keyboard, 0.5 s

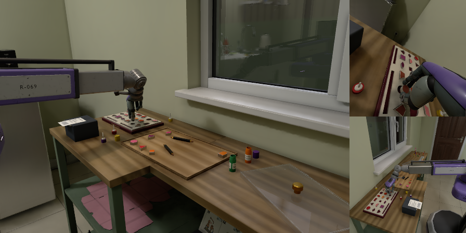R -214 372 1227, -1 100 3, -29 -3 96, 18, tips 15 30 122, 24 62 123, 6 64 123, -9 30 75, -18 32 67. Base. Camera 429, -1 29 96, 100 3 0

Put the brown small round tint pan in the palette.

> a3 f8 w6 x3
